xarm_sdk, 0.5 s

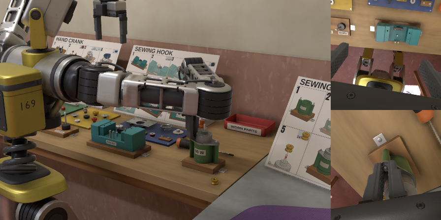R 376 -275 100, 1 0 -100, 98 -19 0, 9. L 347 52 367, 0 0 -100, 0 -100 0, 110. Base. Camera -675 -1096 608, 71 63 -31, 66 -75 0
right.set_servo_cartesian([375.9, -275.2, 99.5, 179.8, -0.3, 79.1])
right.set_gripper_position(70)
left.set_servo_cartesian([346.5, 51.9, 366.8, 180.0, 0.0, 0.1])
left.set_gripper_position(850)
base.move(0.0, 0.0, 0.0)

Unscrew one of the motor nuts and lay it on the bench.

right.set_servo_cartesian([376.6, -275.9, 99.6, 179.6, -0.1, 140.7])
right.set_gripper_position(0)
left.set_servo_cartesian([346.5, 51.9, 367.0, 180.0, -0.1, 0.1])
base.move(-0.1, 0.0, 0.0)
